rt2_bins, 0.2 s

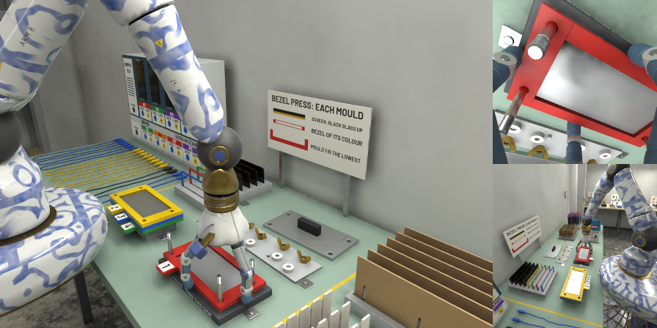R 373 -225 33, 0 2 -100, -9 100 2, 112, tips 0 -62 148, 57 31 147, -57 31 147. Base. Camera 96 -732 473, 51 78 -35, 83 -55 -2

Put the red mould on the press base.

0 128 128 126 128 128 128 80 128 128 128 128 128 128 128 128 128 128 128 128
